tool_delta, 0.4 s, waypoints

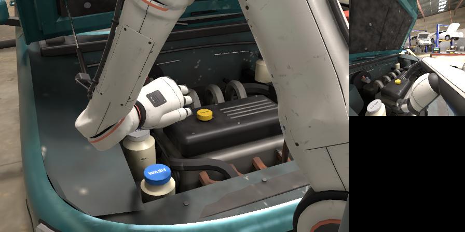R -58 405 805, -9 66 74, 81 -38 44, 76, tips 21 18 176, 30 115 178, 6 115 177, -18 116 173, -39 119 155. Camera 1377, -1 47 88, 100 2 0

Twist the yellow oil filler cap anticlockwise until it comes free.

R505568569506486498501t500500500i500500500m500500501r500501500l500500500
